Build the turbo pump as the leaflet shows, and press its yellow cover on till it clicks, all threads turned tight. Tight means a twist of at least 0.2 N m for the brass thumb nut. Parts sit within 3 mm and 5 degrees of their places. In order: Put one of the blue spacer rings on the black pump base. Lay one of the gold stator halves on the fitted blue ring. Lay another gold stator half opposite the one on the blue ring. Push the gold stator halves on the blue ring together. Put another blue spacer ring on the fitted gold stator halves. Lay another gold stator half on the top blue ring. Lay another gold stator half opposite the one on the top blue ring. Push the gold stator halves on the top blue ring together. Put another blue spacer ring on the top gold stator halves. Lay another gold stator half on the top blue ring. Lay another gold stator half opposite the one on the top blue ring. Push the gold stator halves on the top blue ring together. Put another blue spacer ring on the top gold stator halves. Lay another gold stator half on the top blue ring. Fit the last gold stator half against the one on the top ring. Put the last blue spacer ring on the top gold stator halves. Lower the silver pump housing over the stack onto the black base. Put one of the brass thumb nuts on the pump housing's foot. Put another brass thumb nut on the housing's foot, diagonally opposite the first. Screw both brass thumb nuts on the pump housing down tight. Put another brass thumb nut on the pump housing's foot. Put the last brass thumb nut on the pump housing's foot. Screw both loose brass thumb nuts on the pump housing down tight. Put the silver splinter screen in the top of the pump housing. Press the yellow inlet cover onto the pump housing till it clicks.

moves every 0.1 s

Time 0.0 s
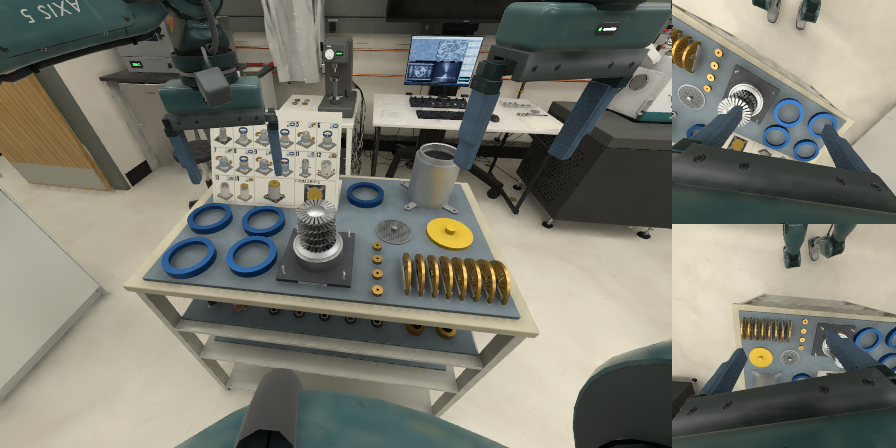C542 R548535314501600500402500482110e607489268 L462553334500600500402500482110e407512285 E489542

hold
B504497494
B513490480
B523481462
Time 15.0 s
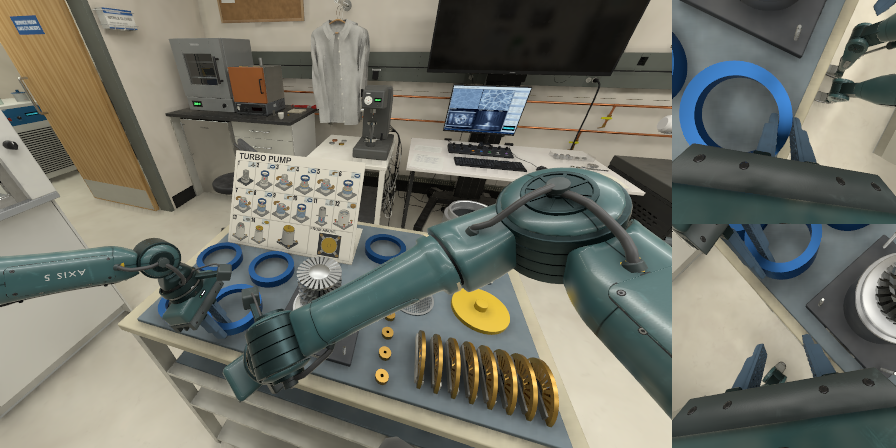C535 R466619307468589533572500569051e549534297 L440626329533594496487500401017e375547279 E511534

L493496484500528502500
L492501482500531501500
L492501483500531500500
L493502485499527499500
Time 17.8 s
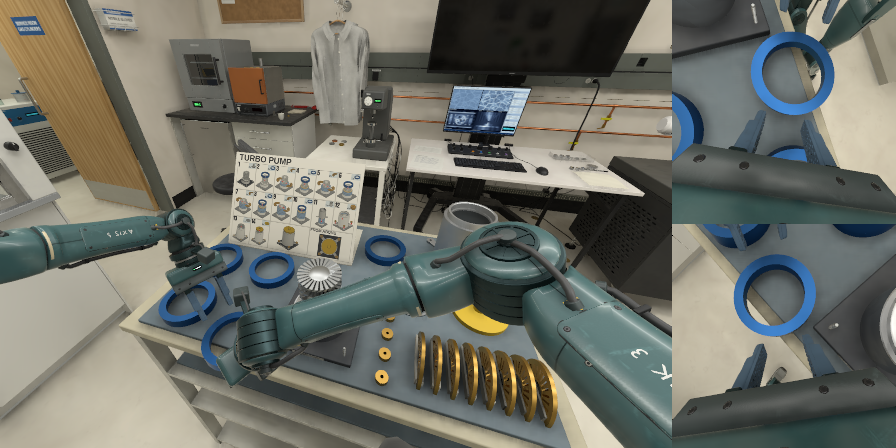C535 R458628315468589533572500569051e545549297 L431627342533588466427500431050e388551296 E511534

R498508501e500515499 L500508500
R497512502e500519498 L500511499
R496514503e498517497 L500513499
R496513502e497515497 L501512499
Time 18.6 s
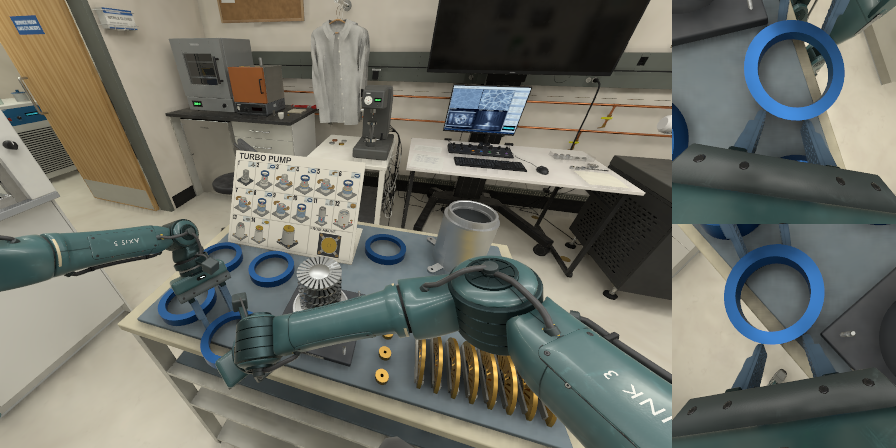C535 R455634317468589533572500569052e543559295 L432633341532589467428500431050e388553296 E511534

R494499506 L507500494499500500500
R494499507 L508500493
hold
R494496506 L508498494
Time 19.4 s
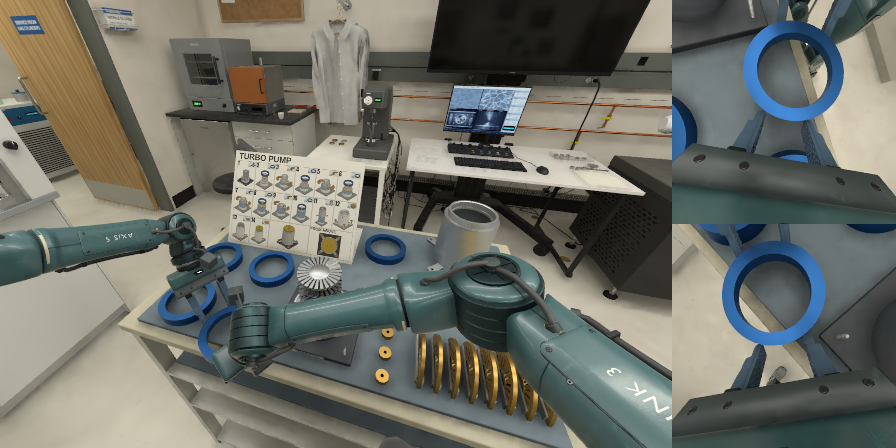C535 R455630317470590532572500569053e543557295 L432628341531590468428500431052e387550295 E511534

R495466506 L509469494
R496461506 L511463494
R498456506 L512459494e496485497
R501454507 L515457495
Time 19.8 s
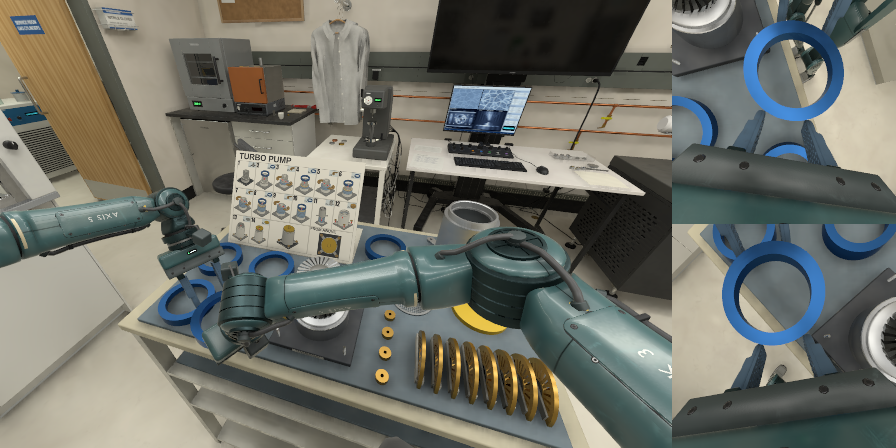C535 R456614318470590532573500569053e546549297 L433612341530590468428500431052e384545293 E511534

R504454508 L519458496
R509457509 L524461498
R515459511 L530463500
R523466513 L537468502
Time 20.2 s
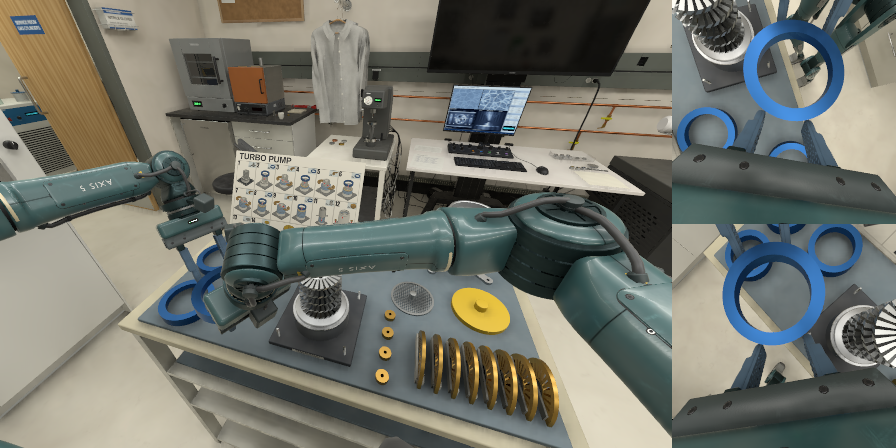C535 R462596319470590532573500569053e553539297 L440595343530590468428500431052e386540295 E511534

R528474515e534485498 L543476503
R533482516 L548484505e523492521
R535487516 L550491505
R535493517503499503500 L550496505
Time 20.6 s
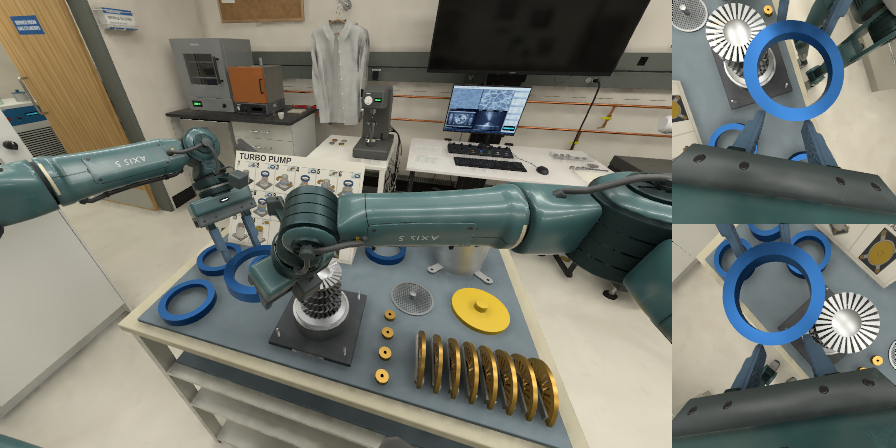C535 R479589324470590532573500569053e569535296 L456588347530590468428499431052e396537303 E511534

R534498516 L550500505
R531500516 L547502504
R527501514 L543504503
R521501512 L536504501
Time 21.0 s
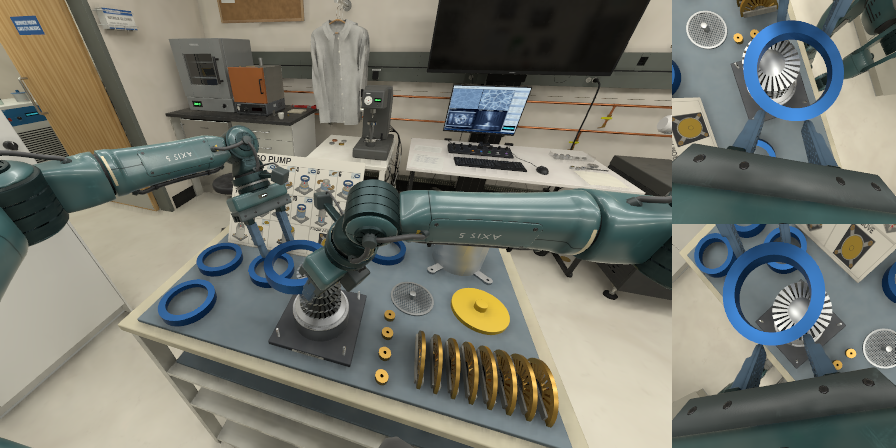C535 R495590328470590532573500569053e584536292 L472589351530590467428499431052e407537311 E511534

R515501511 L530504499
R507500509 L523502497
R502499507 L518502496
R498497506
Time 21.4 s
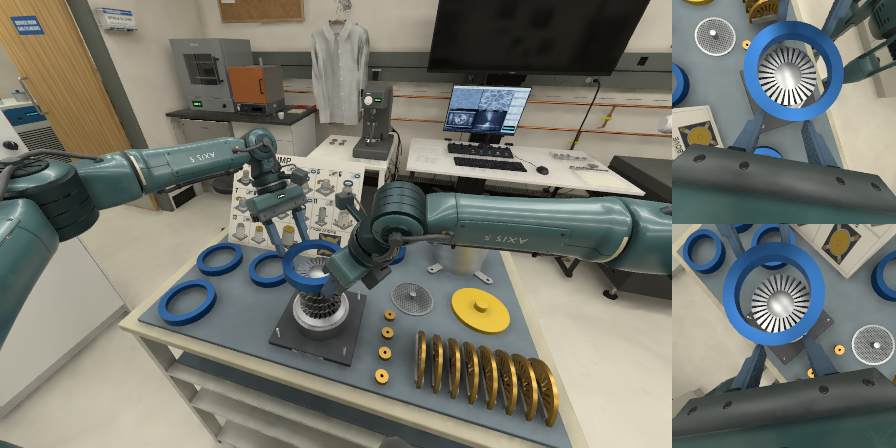C535 R502592330470590532573500569053e589538290 L479590353530590467428499431052e413538314 E511534

hold
hold
R495498505 L511501494
R497501505 L513503494
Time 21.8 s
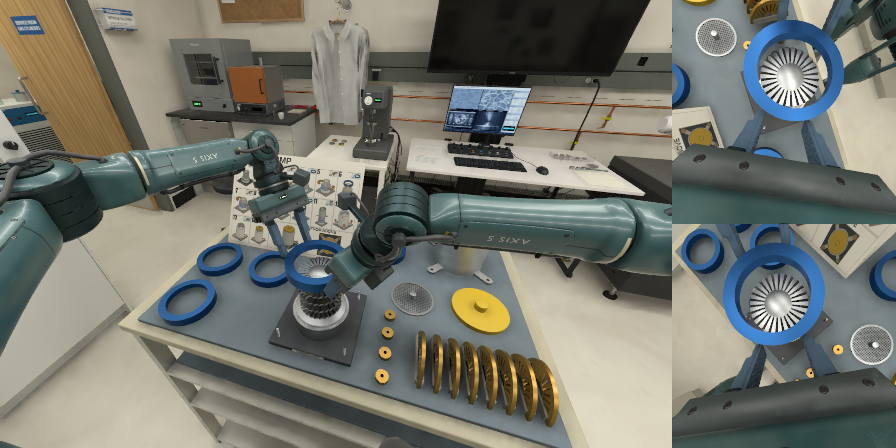C535 R503592330470590532573500569053e590538290 L479591353530590467428499431052e414538314 E511534

R497508505 L512511493
R495515505 L510519493
R493520505 L509523493e502509501
R493521505 L509524494e503508501
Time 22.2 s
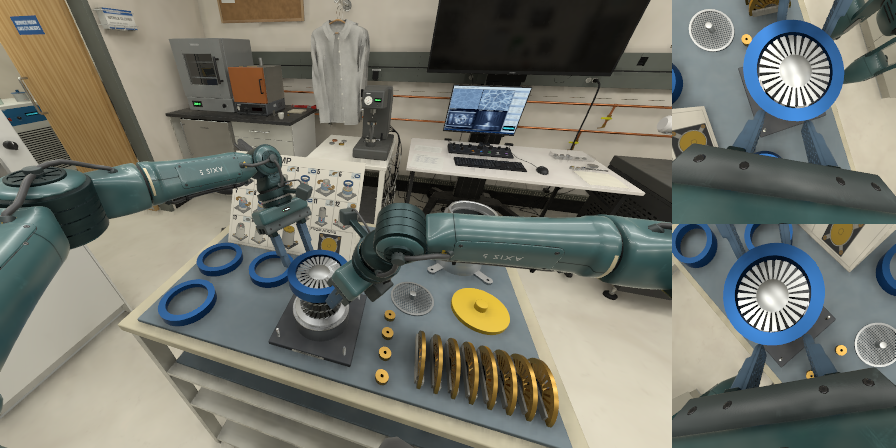C535 R503600330470590532572500569053e590541290 L480599353530590468428499431052e414540315 E511534

R494522505 L509524493
R494522505 L509525493
R493522505 L509526493
R493523505 L508526493
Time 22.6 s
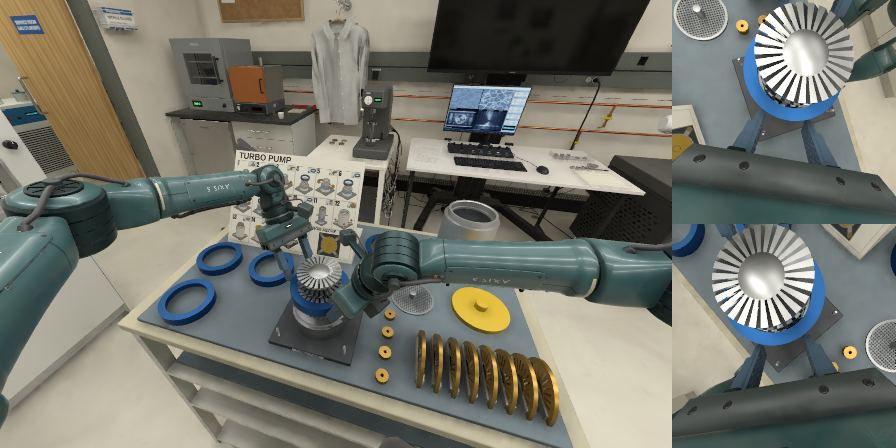C535 R503611330470590532572500569053e590548290 L480610353530590467428499431052e415545315 E511534

R493521505e496510501 L509524493
R494518505e495510501 L509522493
R494511505e498508500 L509516493
R493507505 L509511492
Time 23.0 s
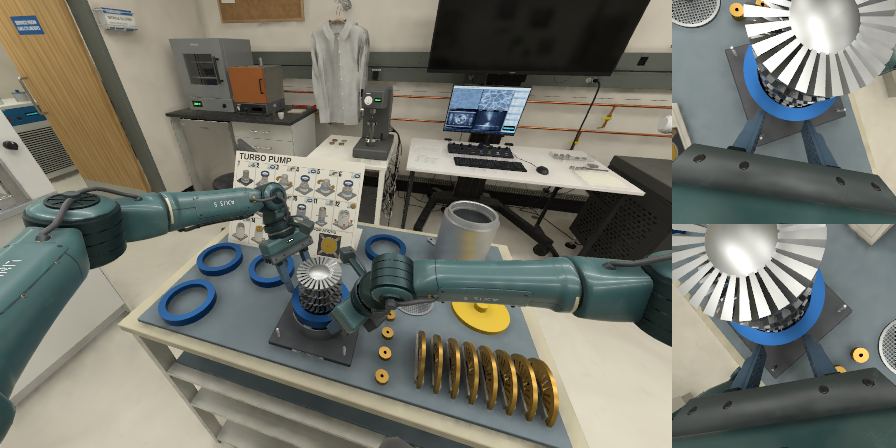C535 R503620330470590532572500569053e589552290 L480618353531589467428499431052e417549315 E511534

R493503505 L509507493
R494502505 L509506493
L509504493
R494499506
hold
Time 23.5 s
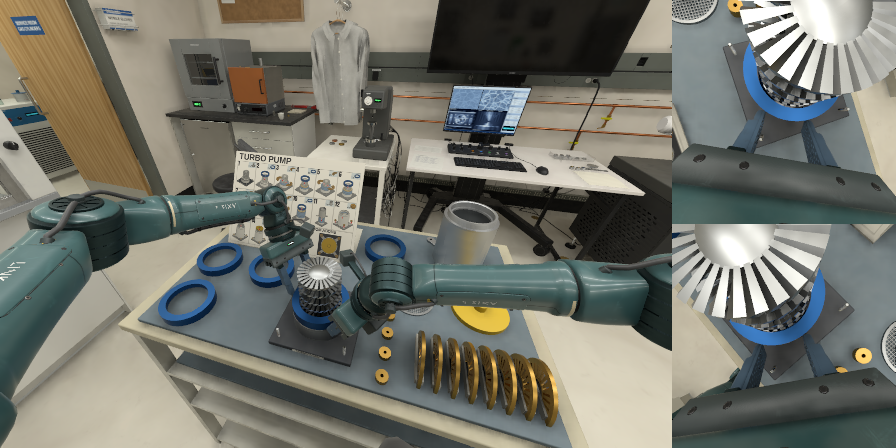C535 R503622330469590532572500569053e589554290 L480620354531590468428500431052e417550316 E511534

hold
R496498503 L506500496
R500496499502500502468 L502499499498501498469
R506493493 L496494505
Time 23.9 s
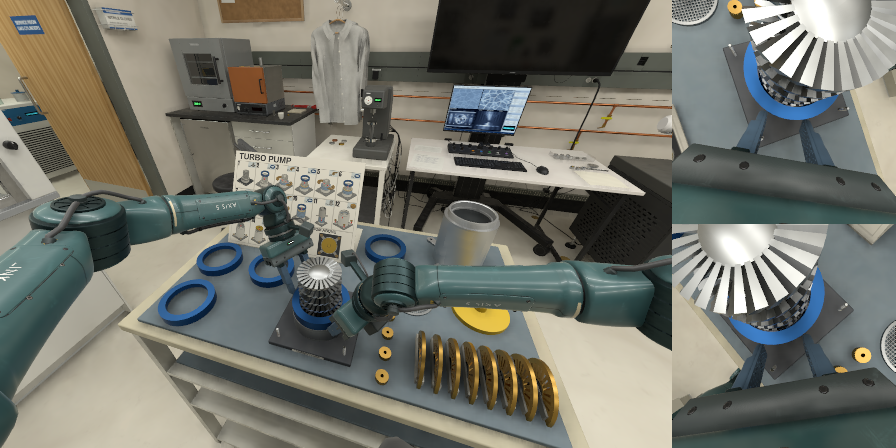C535 R504620329468589533572500569047e590553289 L480619354531589466427500432041e418551316 E511534

R515492488500501502500 L490487512499501500500
R530489487494506501500 L489472518499502504500
R543487488488512501500 L494459518500505507500
R549487489485514501500e531487479 L499455514502508507500
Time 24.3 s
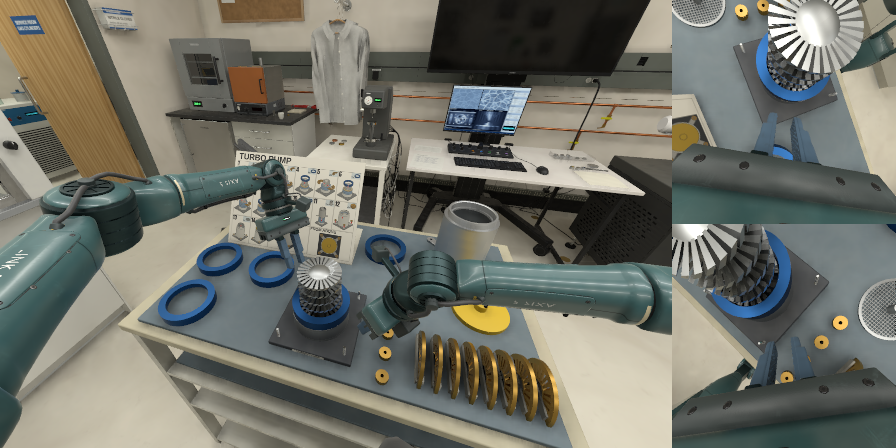C535 R518616324471592526580509559021e601551283 L476606361523591465424495436021e422546318 E511534

R550489489484514500500e531485477 L504458508503511505500
R550492489485515499500 L510465501505514501500
R551495489485516498500 L516470494507517498500
R551497489486515498500 L524476486509521495500
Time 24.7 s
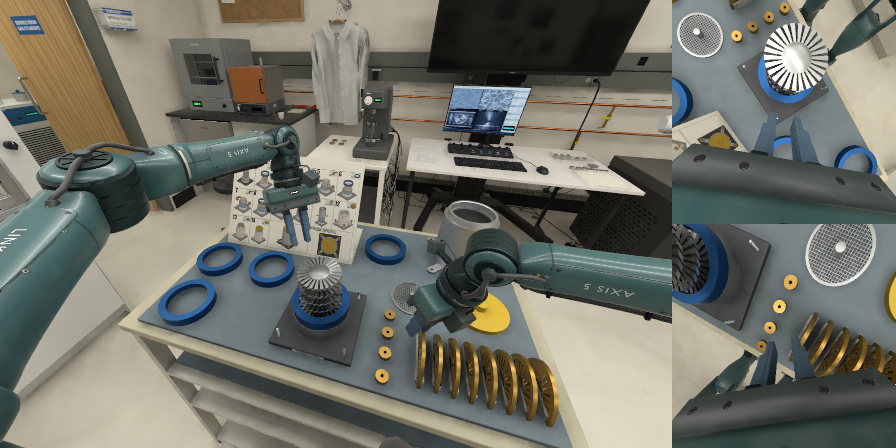C535 R541612319476596511592519536021e613546273 L482591361515594469411499455021e427537319 E511534

R551500489486515497500 L530481480512524492500
R552501489486516496500 L534484475513526491500
R551501489487515496500 L535485473513527491500e495489497
R551503490487515495500 L536487472513525492500
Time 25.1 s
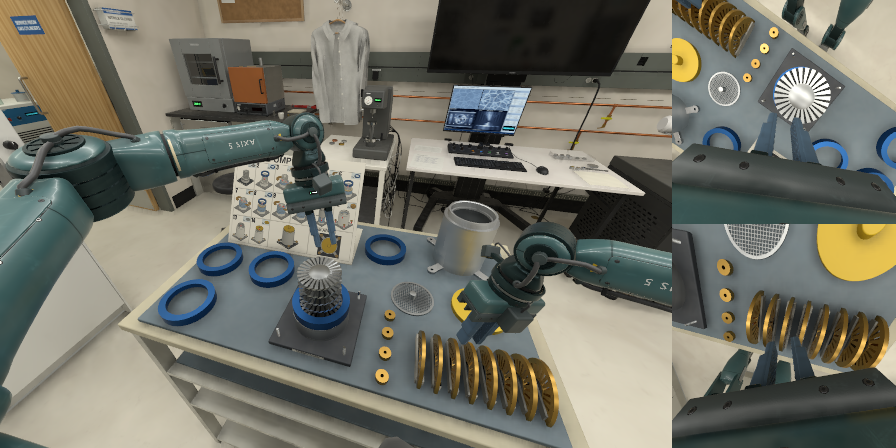C535 R564613314482598496598518509021e621545262 L497584349518597482402517495021e425532317 E511534

R551505490487516494500 L536490471511522494500
R550507490487516494500e508496487 L536494469508519496500
R549508490488515493500 L536499468504515498500
R545509490490513493500 L536504467501510500500
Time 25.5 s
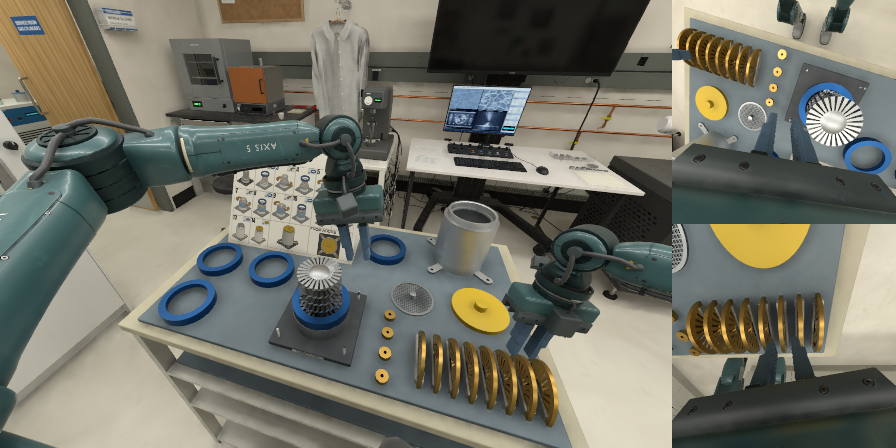C535 R585616309489597481598508483021e625544256 L512582335519597487405521523021e429530318 E511534

R538510492491511494500 L535510467499506502500
R526508495494508496500 L533517471498503503500
R515505497496505497500 L531524476497501504500e536506503
R507502498 L529531481498501506500e539508501
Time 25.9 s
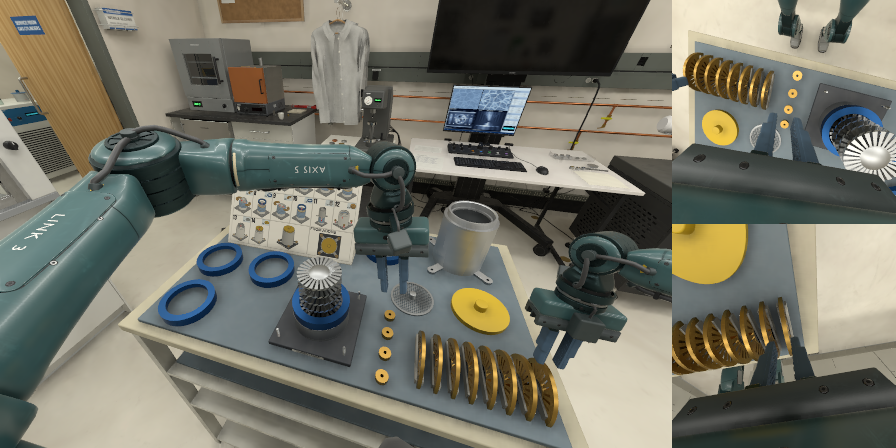C535 R596619307491596473596501472021e626545254 L527591323512598483405516527021e444531320 E511534

L527536487500501507500
L526540493501500507500
L524543497502500507500
L521540498502500506500
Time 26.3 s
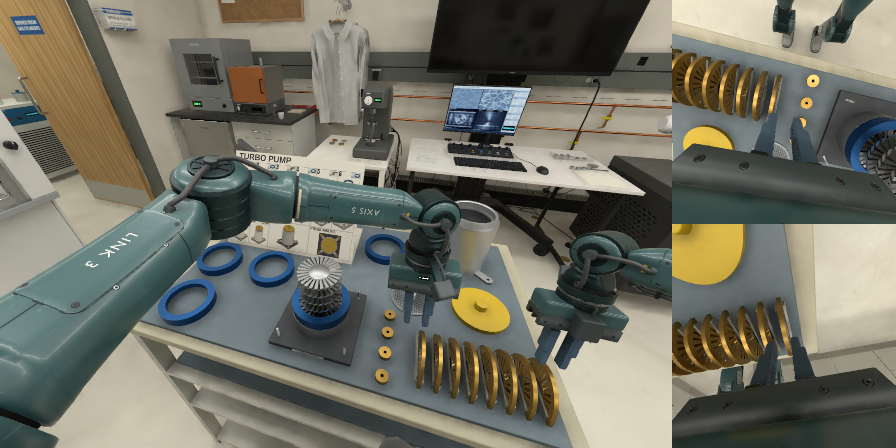C535 R596618307492596473596501472021e626545254 L538608320501599485404505528021e462539318 E511534

L517533499502500505500
R500500500 L512523500502501504500
L507514499
L503506500501500501500
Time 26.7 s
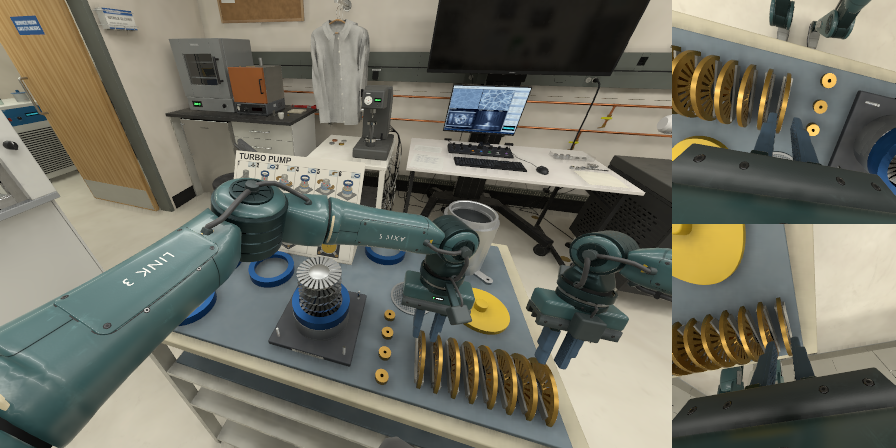C535 R596618307492596473596501472021e626545254 L542617319496599486404500529021e472545315 E511534

hold
hold
L501503500
L501507500
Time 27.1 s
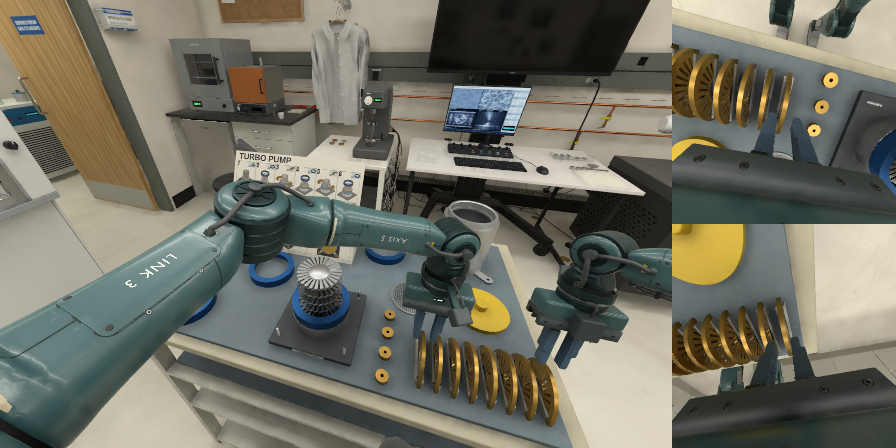C535 R596618307492596473596501472021e626545254 L543619319496599487404500528021e473545315 E511534

L502511499
L502512499
L501513499
L500513500
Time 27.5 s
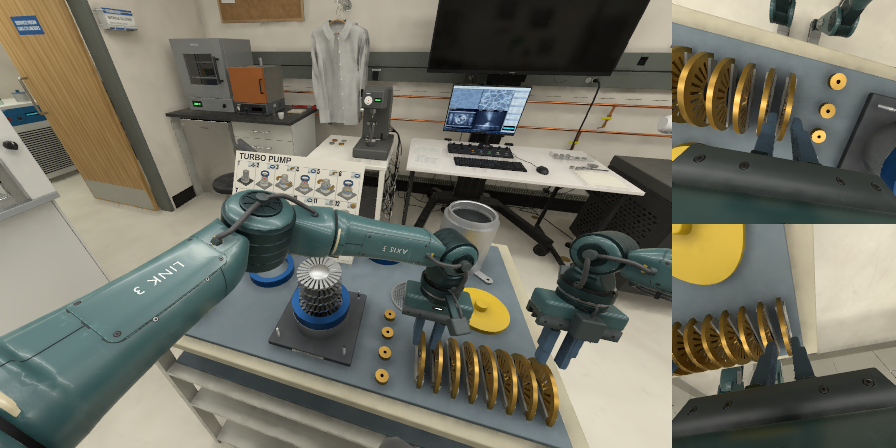C535 R596618307492596473596501472021e626545254 L543624319496599487404500528021e474548314 E511534

L500512499
L500510499
hold
hold
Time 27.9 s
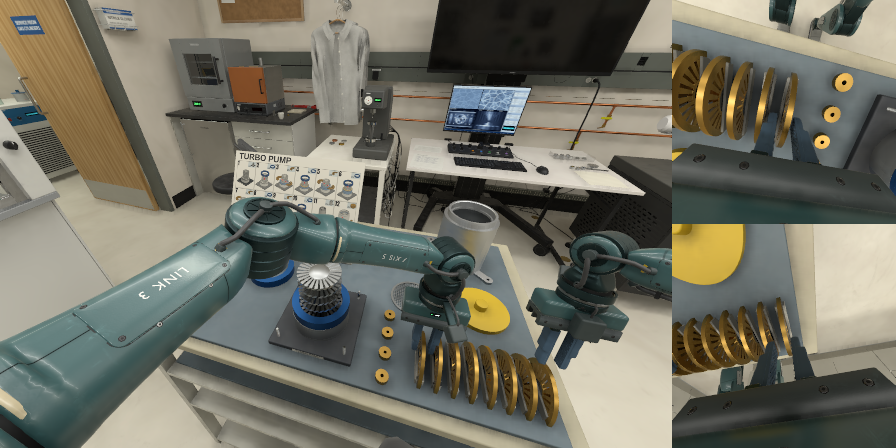C535 R596618307492596473596501472021e626545254 L543627319496599487404500528021e475551314 E511534

L500500500500500500479
hold
hold
hold
